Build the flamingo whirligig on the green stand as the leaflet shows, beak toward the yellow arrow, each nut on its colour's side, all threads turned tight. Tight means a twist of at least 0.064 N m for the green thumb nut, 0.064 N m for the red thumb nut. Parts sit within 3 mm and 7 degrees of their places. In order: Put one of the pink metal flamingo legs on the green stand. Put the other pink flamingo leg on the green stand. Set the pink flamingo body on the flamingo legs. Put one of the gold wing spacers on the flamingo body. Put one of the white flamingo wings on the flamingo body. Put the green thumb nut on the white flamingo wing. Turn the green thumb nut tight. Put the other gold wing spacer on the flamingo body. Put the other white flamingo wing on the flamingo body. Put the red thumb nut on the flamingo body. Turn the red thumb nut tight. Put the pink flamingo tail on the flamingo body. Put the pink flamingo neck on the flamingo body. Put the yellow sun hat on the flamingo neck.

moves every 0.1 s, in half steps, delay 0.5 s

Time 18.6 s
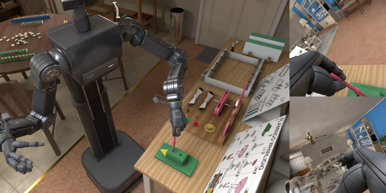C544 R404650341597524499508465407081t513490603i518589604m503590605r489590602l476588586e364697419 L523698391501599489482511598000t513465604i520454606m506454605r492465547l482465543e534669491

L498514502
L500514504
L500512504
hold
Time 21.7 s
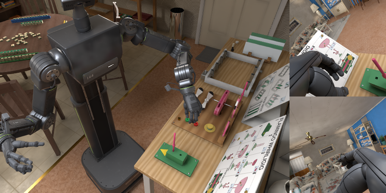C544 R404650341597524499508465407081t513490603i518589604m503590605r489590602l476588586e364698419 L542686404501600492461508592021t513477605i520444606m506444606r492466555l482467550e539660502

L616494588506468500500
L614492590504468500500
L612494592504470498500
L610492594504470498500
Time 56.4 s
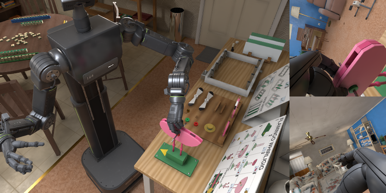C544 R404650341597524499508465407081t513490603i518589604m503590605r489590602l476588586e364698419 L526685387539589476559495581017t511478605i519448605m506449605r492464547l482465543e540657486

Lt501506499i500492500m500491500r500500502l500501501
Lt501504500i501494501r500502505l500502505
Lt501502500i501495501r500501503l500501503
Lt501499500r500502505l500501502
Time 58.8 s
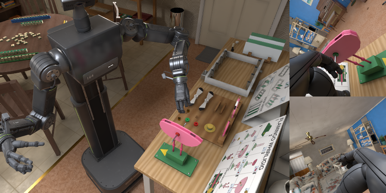C544 R404650341597524499508465407081t513490603i518589604m503590605r489590602l476588586e364698419 L535690421525596487514510598033t513484604i520438606m505438605r492466555l482467550e537651525

L545586599503460518500
L545586599503458520500
L540588597503458520500
L536590595505460520500
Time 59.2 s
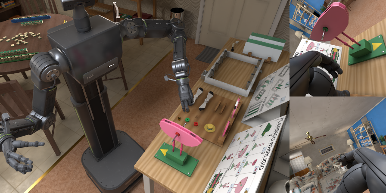C544 R404650341597524499508465407081t513490603i518589604m503590605r489590602l476588586e364698419 L542704437519598492496508600033t513484604i520438606m505438605r492466555l482467550e533645537

L525590578505468516500
L514584553503478510500
L506566526
hold
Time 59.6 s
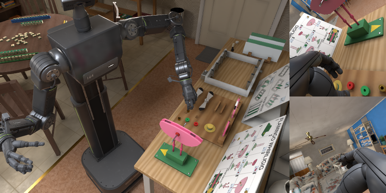C544 R404650341597524499508465407081t513490603i518589604m503590605r489590602l476588586e364698419 L549718452509600497473506596033t513484604i520438606m505438605r492466555l482467550e531640542

hold
hold
L498500500500500500500
hold
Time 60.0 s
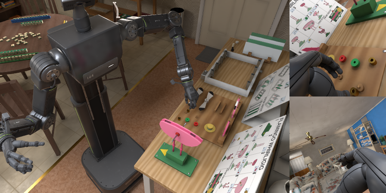C544 R404650341597524499508465407081t513490603i518589604m503590605r489590602l476588586e364698419 L553731463501600499458501591033t513484604i520438606m505438605r492466555l482467550e530642543

hold
hold
hold
hold
hold
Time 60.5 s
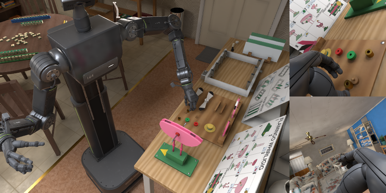C544 R404650341597524499508465407081t513490603i518589604m503590605r489590602l476588586e364698419 L553736465500600499456501590033t513484604i520438606m505438605r492466555l482467550e529645542

L498498500
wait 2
L498516498t500497500i500503500m500503500
L498534498t500494499i500504499m500502499
L498540498t501481496i499510498m500508498r500500498l500499499
L498534500502500500500t500497500i500503500m500501500r500499500l500500501
L498520500t501487496i499507498m500507498r500500499l500500499
L498510500t499509502i501495501m500498502r500500501l500500501
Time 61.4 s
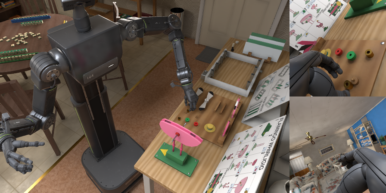C544 R404650341597524499508465407081t513490603i518589604m503590605r489590602l476588586e364698419 L553736465500600499456501590032t513483604i520439606m505438605r492466555l482467550e529646542

hold
Lt499511502
Lt500505501m500498500
Lt500501500
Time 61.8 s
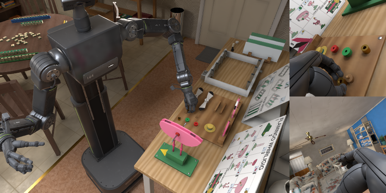C544 R404650341597524499508465407081t513490603i518589604m503590605r489590602l476588586e364698419 L553742464500600500456500590016t513473603i519446605m505443604r492466555l482467550e529650540

Lt500494500i500505500m500505500
Lm500505500
Li500505500m500505500
Lt500496500i500505500m500505500
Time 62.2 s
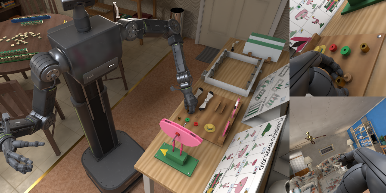C544 R404650341597524499508465407081t513490603i518589604m503590605r489590602l476588586e364698419 L553743464500600500456500590028t512481604i520441605m505441605r492466555l482467550e529651540

Lt500496500i500505500m500505500
Li500506500m500505500
Li500506500
Lt500499500i500503500m500501500
Lt501494498i499502498m500503498l501500499
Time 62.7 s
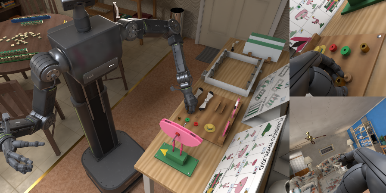C544 R404650341597524499508465407081t513490603i518589604m503590605r489590602l476588586e364698419 L553743464500600500456500590017t512475604i520446605m505446605r492466555l482467550e529651540

Lt501490497i499504498m500505498r500500497l501500498
hold
Lm500505498l500500498
Lr500500498l500500498
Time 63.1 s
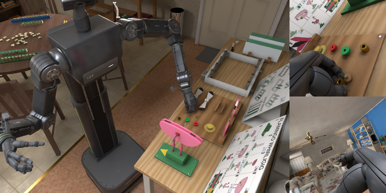C544 R404650341597524499508465407081t513490603i518589604m503590605r489590602l476588586e364698419 L553743464500600500456500590011t512474605i521451606m505450606r492466555l482467550e529651540

Lr500500498
Li499505498r500500498l501500498
hold
L498494502r500500498l500500498
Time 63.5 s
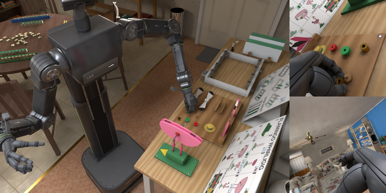C544 R404650341597524499508465407081t513490603i518589604m503590605r489590602l476588586e364698419 L553743464500600500456500590009t513472604i520451606m505450606r492466553l483467548e529651540

L498476502
L498452500498500500500
L495430490490498503500r500499498l500499499
L491420477477496509500t500495498i499503499m500504498r500499499
